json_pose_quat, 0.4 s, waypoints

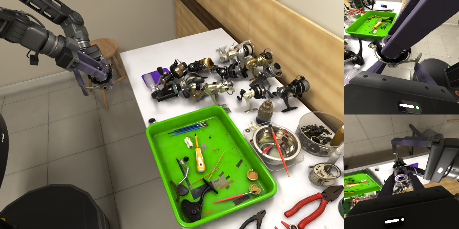R 504 184 185, 61 12 -79, -9 99 8, 49. L 483 195 106, 9 -77 -63, -99 1 -15, 87. Camera 554 -554 660, 17 67 -72, 94 -33 -8
{"right": {"position": [0.504, 0.184, 0.185], "rotation": [0.322, -0.030, 0.945, 0.053], "gripper": 0.049}, "left": {"position": [0.483, 0.195, 0.106], "rotation": [0.254, 0.613, -0.664, 0.346], "gripper": 0.087}}

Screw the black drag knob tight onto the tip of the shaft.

{"right": {"position": [0.519, 0.164, 0.225], "rotation": [0.303, -0.107, 0.943, 0.085]}, "left": {"position": [0.482, 0.195, 0.107], "rotation": [0.253, 0.613, -0.664, 0.347], "gripper": 0.078}}
